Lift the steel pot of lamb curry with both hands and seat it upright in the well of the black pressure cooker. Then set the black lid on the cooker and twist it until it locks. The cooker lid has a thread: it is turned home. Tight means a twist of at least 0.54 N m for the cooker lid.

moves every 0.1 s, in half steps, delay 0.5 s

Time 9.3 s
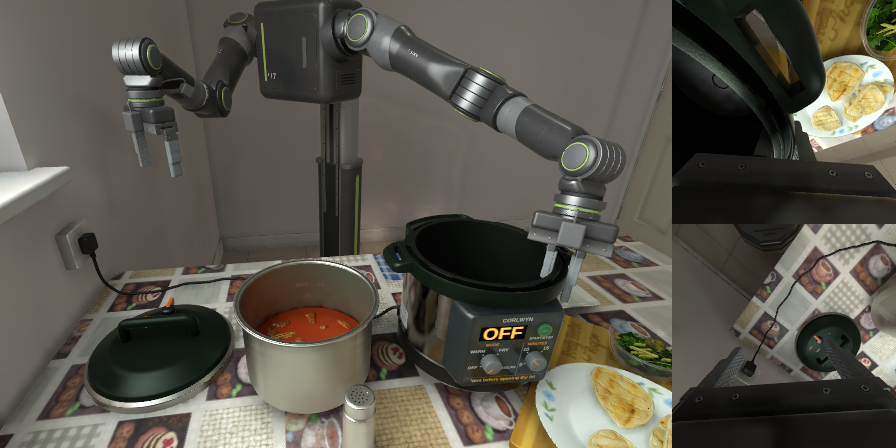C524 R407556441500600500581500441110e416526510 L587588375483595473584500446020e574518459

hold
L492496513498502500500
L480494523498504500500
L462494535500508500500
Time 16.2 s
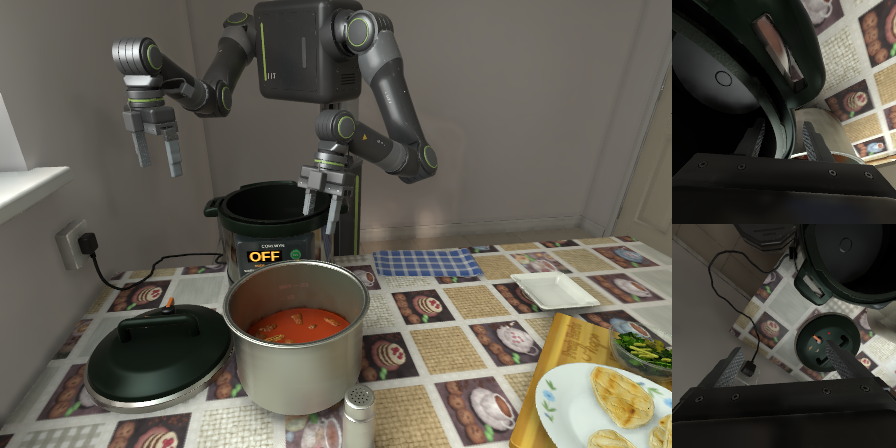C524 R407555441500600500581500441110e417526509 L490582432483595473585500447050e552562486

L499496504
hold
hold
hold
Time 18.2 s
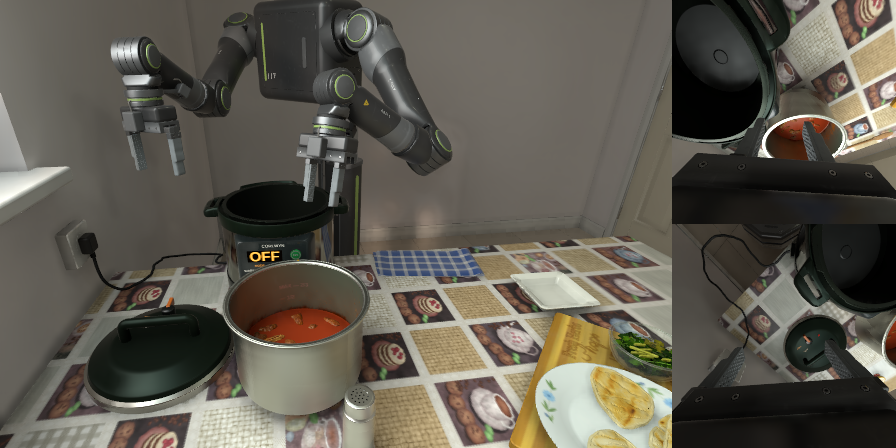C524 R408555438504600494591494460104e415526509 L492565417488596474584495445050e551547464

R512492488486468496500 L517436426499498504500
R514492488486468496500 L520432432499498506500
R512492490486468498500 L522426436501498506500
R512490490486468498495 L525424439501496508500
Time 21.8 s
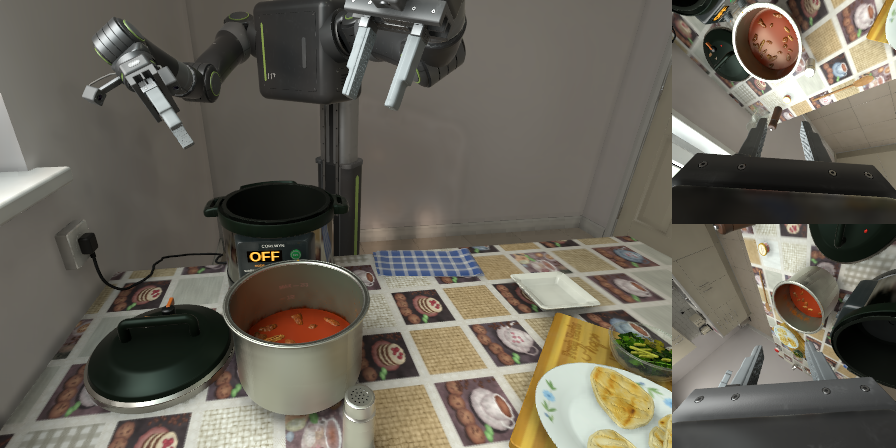C524 R437530407560563451488568572055e412515505 L510511361469592478584516448044e542498435

R517474496471484508500
R515476496471486508500
R512480498477488505500
R508484501483492504500
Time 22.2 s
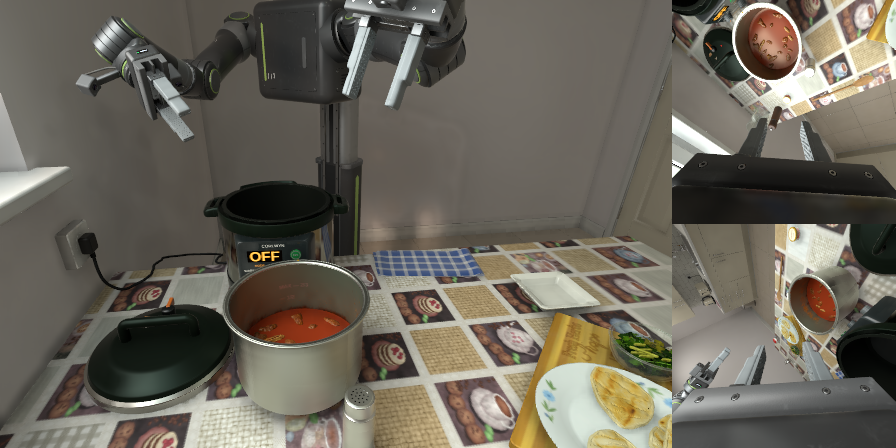C524 R440524404565555448474581552049e412513504 L510511361469592478584516448044e542498435

R503492505491496503500
hold
hold
hold
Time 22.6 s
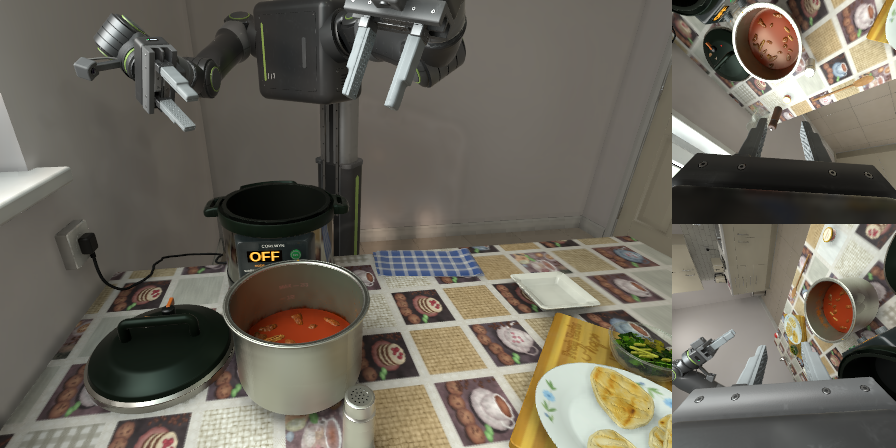C524 R444520402569547445464588530045e413512504 L510511361469592478584516448044e542498435

hold
hold
R501496510
R500496512 L499496506
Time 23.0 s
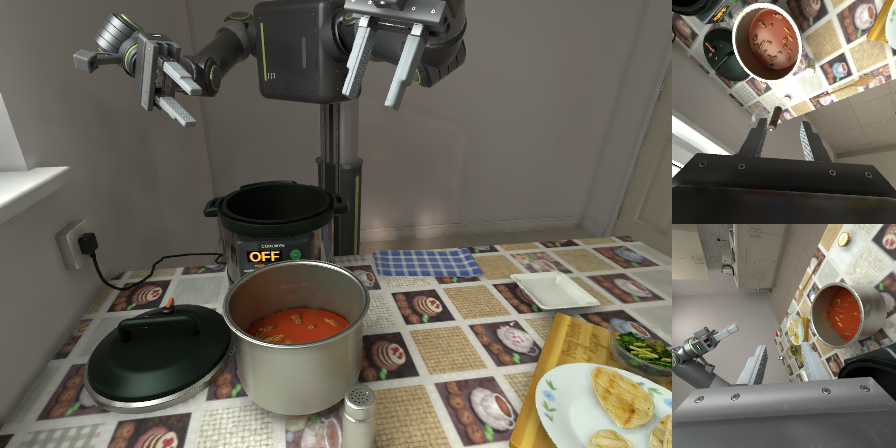C524 R444518401570545444462589524045e413512504 L510511361469592478584516448044e542498435

R501496510
hold
L501498506
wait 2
R501504508 L499504506
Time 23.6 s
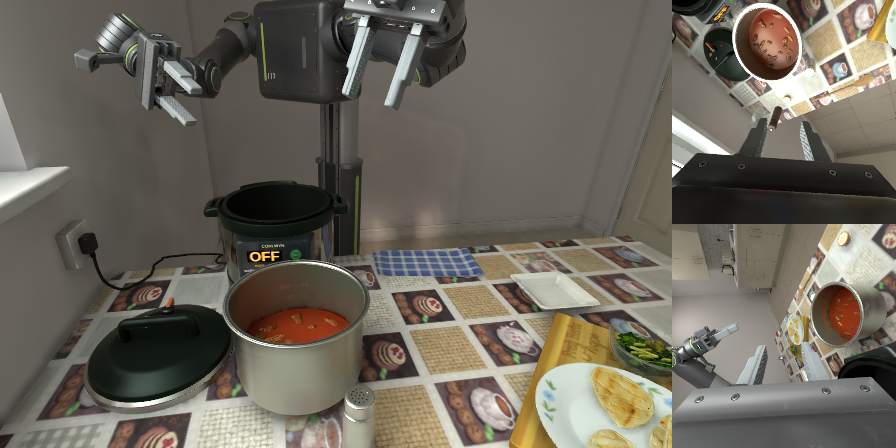C524 R444518402570545444462589524045e413513504 L510511361469592478584516448044e542498435

R499512508e499502496 L499512506e488512496
R499522506e497512495 L499520504e486522496
R499530506e497520495 L499528504e486530496
R501536506e499526496 L499536504e488536496
R501544506e499530496 L499544506e492542499
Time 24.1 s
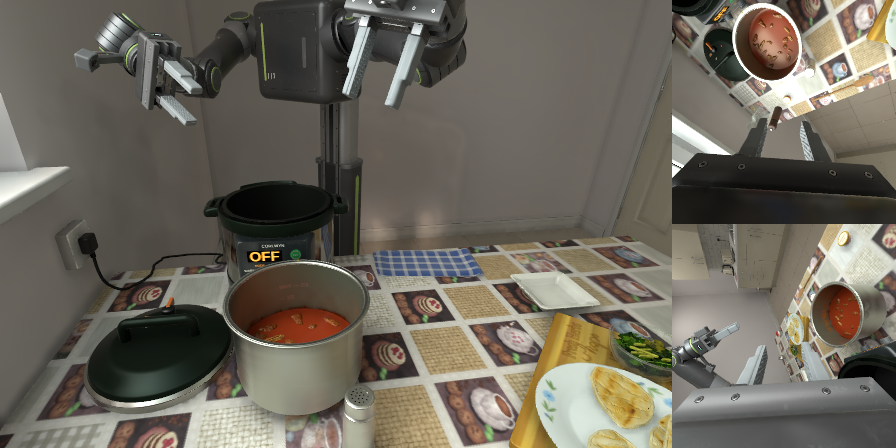C524 R444518402569545444462589524045e413513504 L510511361469592478584516448044e543498435

R501544506e498530498 L499546506e492542499
R501538506e499526496 L499538506e490538497
R501534506e499526496 L499534506500500500500e488536496
R499534506e497526495 L499534506e488536496
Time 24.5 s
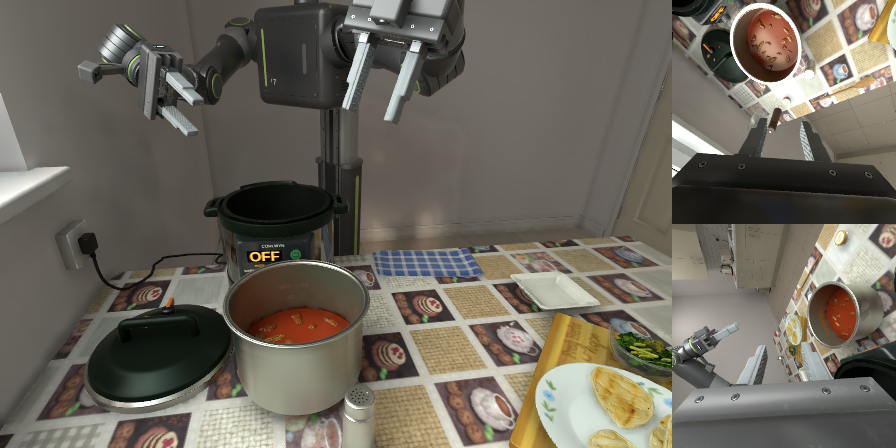C524 R444525402570545444462589524045e413520504 L510517361469592478584516448044e542505435

R499538506e497528495 L499536504e490538497
R499538506e499530496 L501538504e490538497
R501540506e499530496 L501540504e490540497
R501538506e499530496 L501538506e490538497
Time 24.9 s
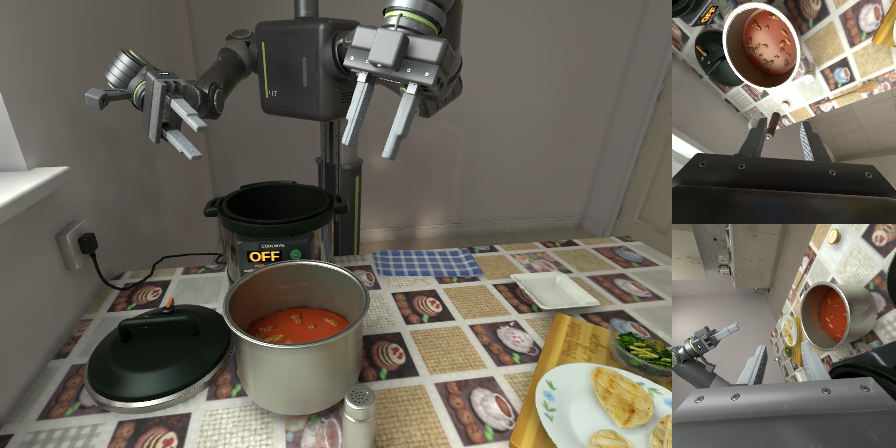C524 R444534402570545444462589524045e413529504 L510528361469592478584516448044e543515435

R501538508e499530496 L499538506e490538497
R499536508e498528498 L499536504e490536497
R499532506e497524495 L499532504e488534496
R501534506e497524495 L499534506e490536497
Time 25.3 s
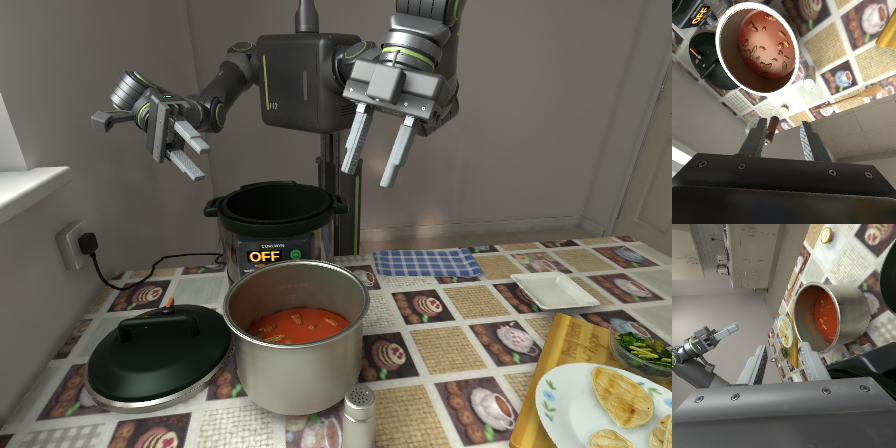C524 R444544402570545444462589524045e413538504 L510537361469593479584516448044e543524435

R501536506e499526496 L499536506e492536497
R501530506e499524496 L499530504e490532497
R499530506e497522495 L499530504e488532496
R499532506e497522495 L499530504e490534497
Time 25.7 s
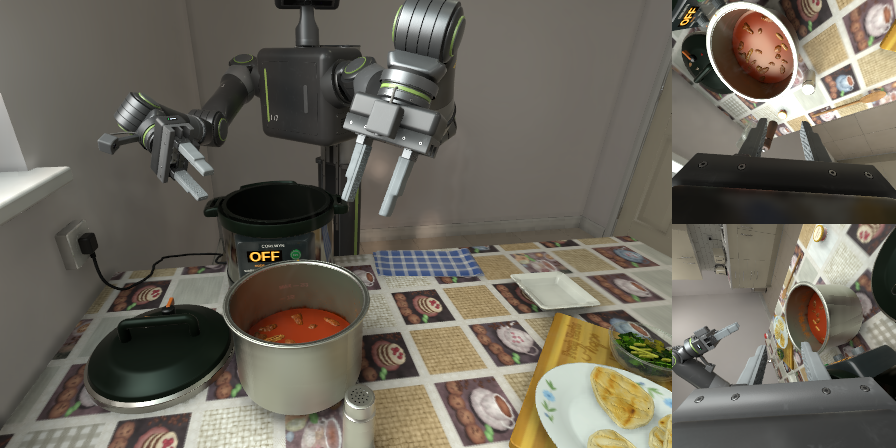C524 R444552402570545444462589524045e413547504 L510546361469593478584516448044e543532435

R499536506e499526496 L501534504e492536497
R501532504e499526496 L501534504e492536497
R501536504e499528496 L499536504e492538497
R501536506e499528496 L499536506e490538497
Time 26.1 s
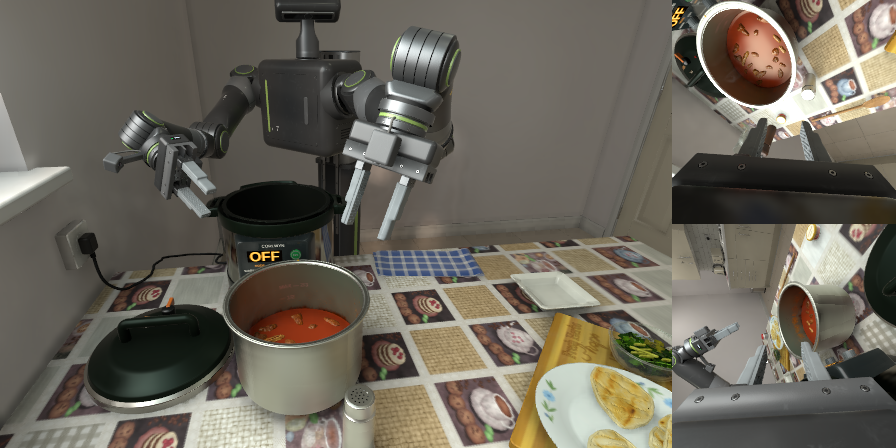C524 R444560402570545444462589524045e413555504 L510553361469592478584516448044e542540435

R499536506e498528498 L499536506e490538497
R499534506e499528496 L499534504e490536497
R499536506e499528496 L499534504e490536497
R501534506e499528496 L499534504e492536497
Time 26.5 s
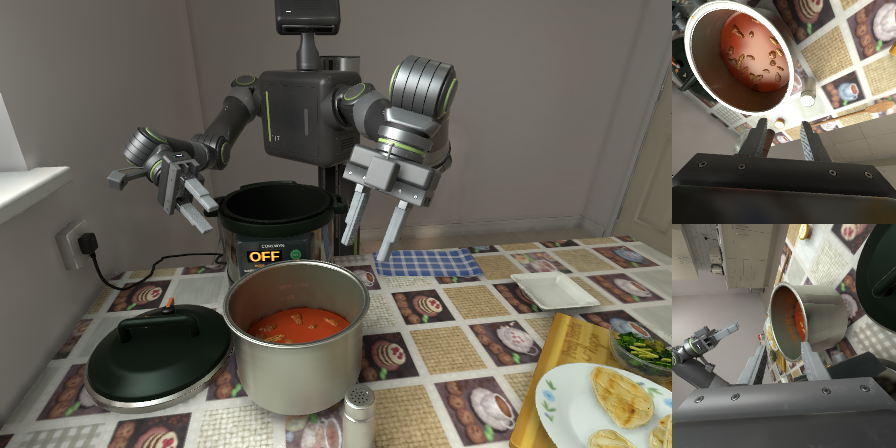C524 R444568402570545444462589524045e413563504 L510562361469592478584516448044e542549435

R501532506e499526496 L499532504e490534497
R501526506e497522495 L501526504e490530497
R499516504e497516495 L501516504e488524496
R499506504 L499506504
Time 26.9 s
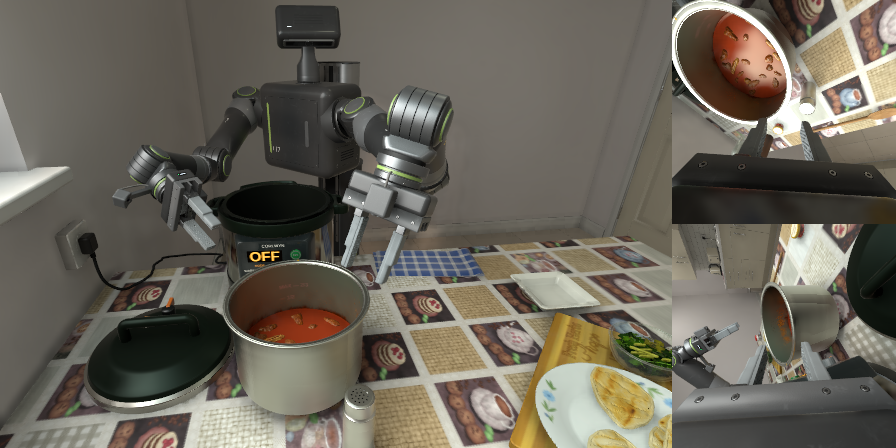C524 R444577402570545444462589524045e413572504 L510570361469593479584516448044e542557435

hold
hold
R501500506
hold
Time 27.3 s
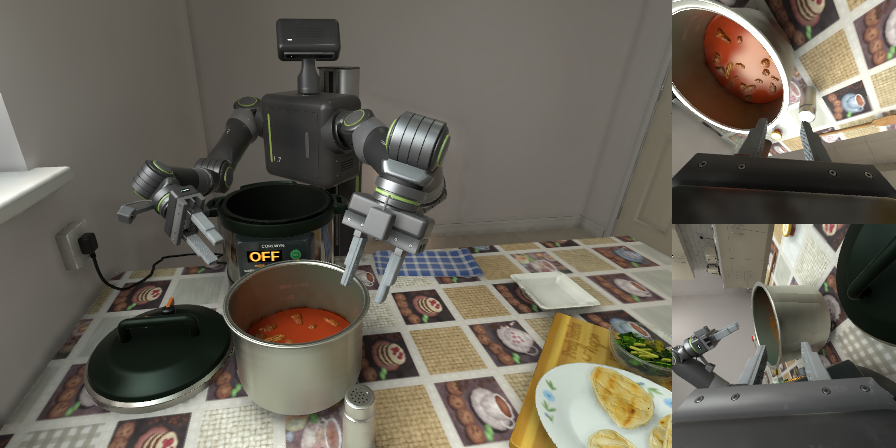C524 R444584402570545444462589524045e413579504 L510577361469593479584516448044e542564434

hold
L499516506500500500495
L497534508500500500490
L495544507
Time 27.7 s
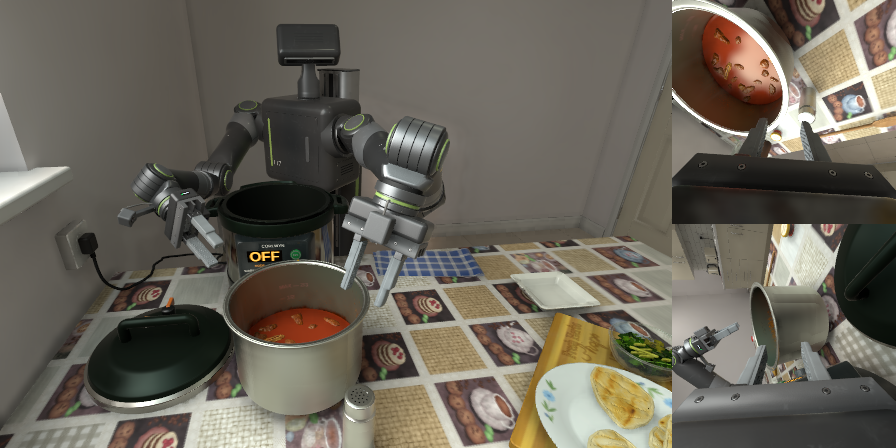C524 R444585402570545444462589524045e413579504 L510578361469592478584516448044e542564434

L493544507500500502489
L495538507
L495526507
L497512506
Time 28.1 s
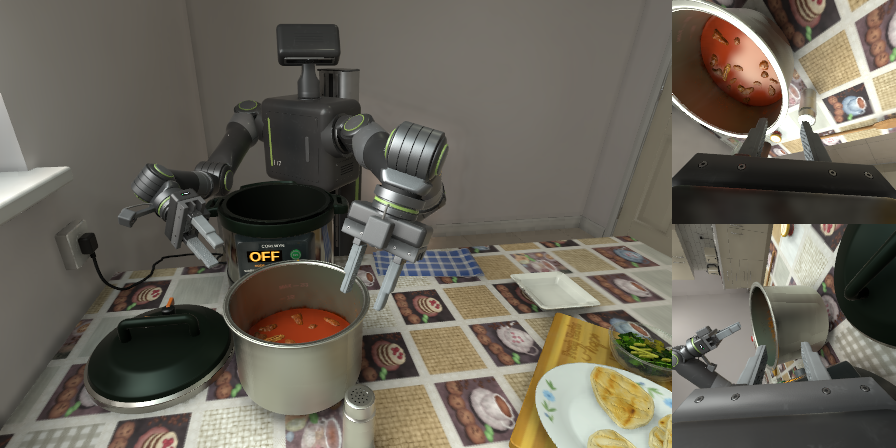C524 R444585402570545444462589524045e413579504 L509582362469593479584516448044e543567435

hold
hold
L499498504500500500467
hold
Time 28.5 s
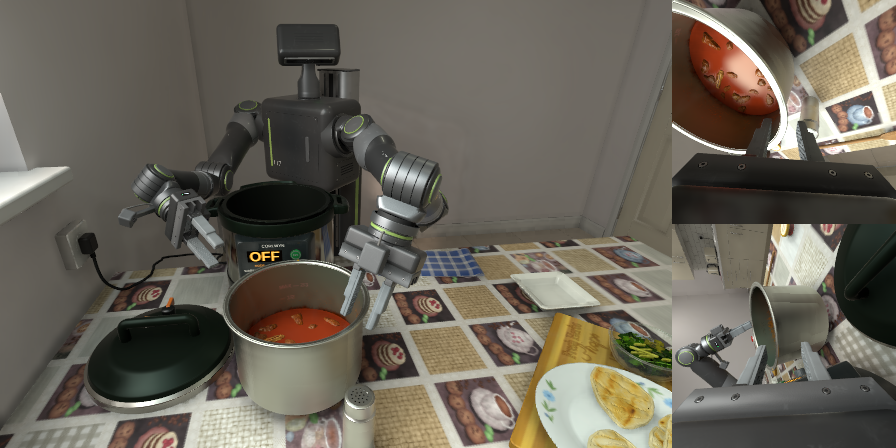C524 R444585402570545444462589524045e413579504 L508590362468592479584517448033e545572437

hold
hold
hold
hold
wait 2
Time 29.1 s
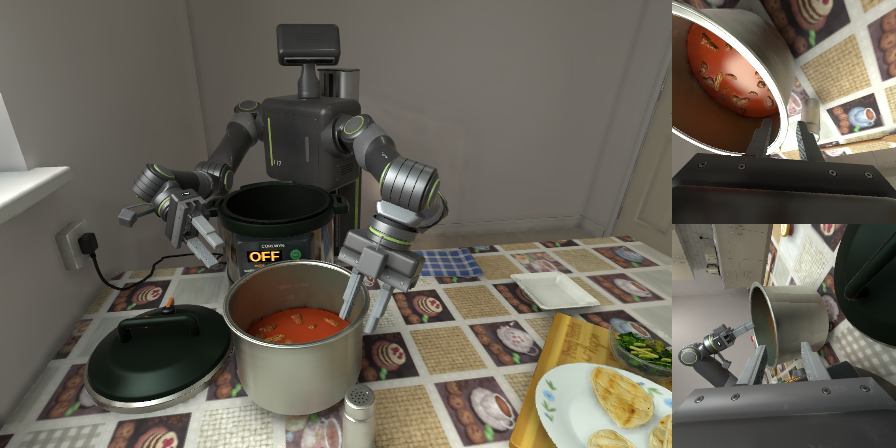C524 R444585402570545444462589524045e413579504 L508591362468592479584517448032e545573437

L491498507
L482500513
L469502520
L462504525500504500500
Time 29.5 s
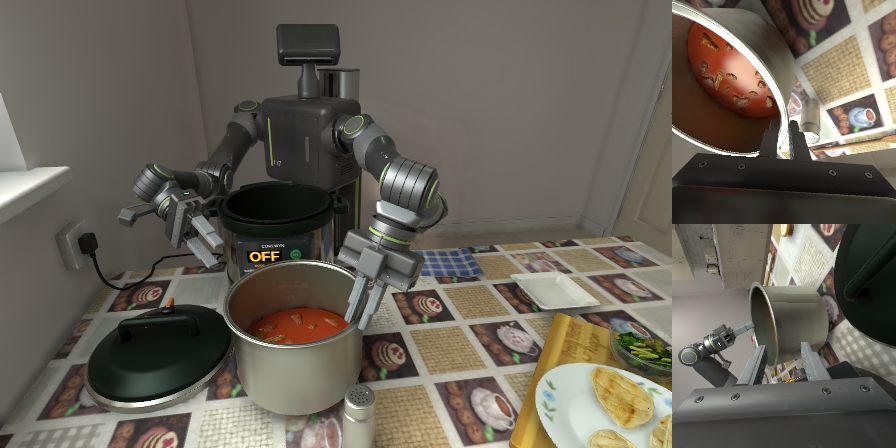C524 R444585402570545444462589524045e413579504 L508591362468592479584517448012e545573437

L460506524
L465506521
hold
L493504507
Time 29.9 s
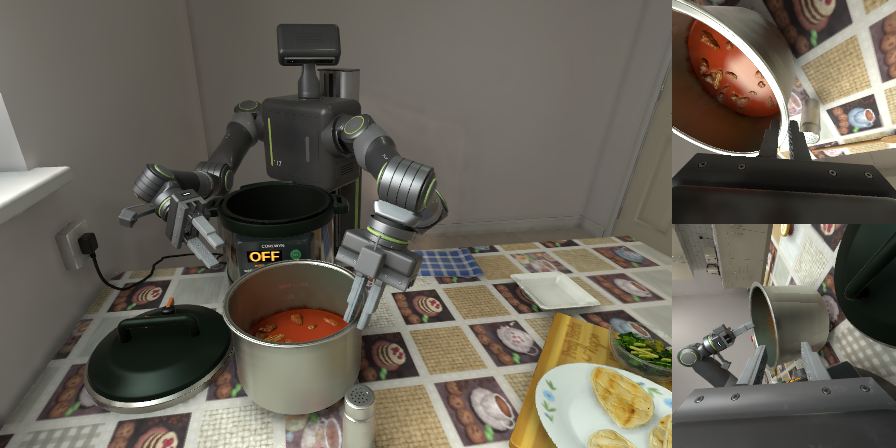C524 R445585402570545444462589524045e413579504 L506591363469592478585516449012e545574437

hold
hold
R516504500500496498493 L497502504
R529512496501494496489 L499502504
